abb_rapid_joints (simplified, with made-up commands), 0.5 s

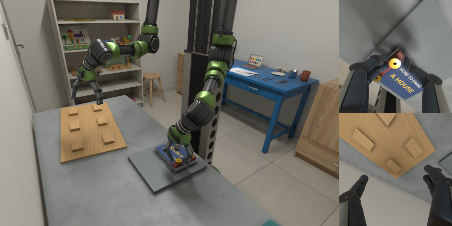R joints -13 8 90 -39 -78 -100, 579 -174 223, 19 5 -98, -47 88 -5, 122, tips 0 -70 146, 12 69 147, -12 69 147. L joints 21 1 73 41 -73 85, 452 293 66, -1 0 -100, 49 -87 -1, 30, tips 0 25 145, 12 -23 146, -12 -22 146. Torso joints 834. Base. Camera 957 701 611, -65 -60 -46, -69 73 2
T_ROB_R: MoveAbsJ [-13.1,7.8,90.3,-39.2,-77.7,-99.9], v10, fine, tool0;
T_ROB_R: g_MoveTo 121.9;
T_ROB_R: Set_thumb [0.0,-70.1,145.5];
T_ROB_R: Set_index [11.5,69.1,146.8];
T_ROB_R: Set_middle [-11.5,68.7,146.5];
T_ROB_L: MoveAbsJ [21.5,1.1,72.8,41.3,-73.0,85.4], v10, fine, tool0;
T_ROB_L: g_MoveTo 30.1;
T_ROB_L: Set_thumb [0.0,24.5,145.2];
T_ROB_L: Set_index [11.5,-22.9,146.4];
T_ROB_L: Set_middle [-11.5,-22.4,146.2];
Set_torso [834.0];
Set_base [0.0,0.0,0.0];

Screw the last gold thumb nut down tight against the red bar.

T_ROB_R: MoveAbsJ [-13.1,7.9,90.1,-39.2,-77.6,-99.9], v10, fine, tool0;
T_ROB_R: g_MoveTo 121.8;
T_ROB_R: Set_thumb [0.0,-69.3,145.6];
T_ROB_R: Set_index [11.5,68.4,146.9];
T_ROB_R: Set_middle [-11.5,68.6,146.6];
T_ROB_L: MoveAbsJ [19.7,-3.6,77.9,39.5,-55.4,107.8], v50, fine, tool0;
T_ROB_L: g_MoveTo 16.7;
T_ROB_L: Set_thumb [0.0,17.2,145.1];
T_ROB_L: Set_index [11.5,-15.6,146.4];
T_ROB_L: Set_middle [-11.5,-15.4,146.2];
Set_base [0.0,-0.1,0.0];
